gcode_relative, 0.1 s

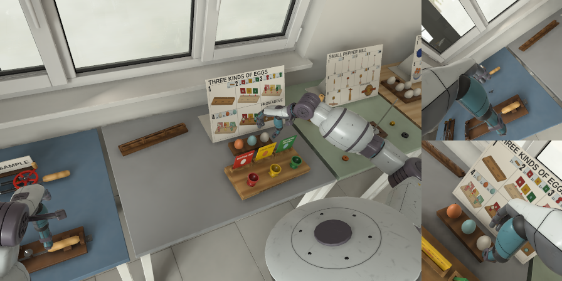R 792 -394 94, 1 0 -100, 95 30 1, 61, tips 21 17 153, 30 98 155, 6 98 154. L 580 507 261, 0 0 -100, -100 0 0, 119, tips 21 14 152, 30 -130 154, 6 -130 154. Base. Camera 110 312 1022, 57 -34 -75, -41 -91 10

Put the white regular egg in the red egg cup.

T1 G91 G1 X-0.8 Y0.5 Z-8.9 A0.0 B0.0 C0.0 S51.2
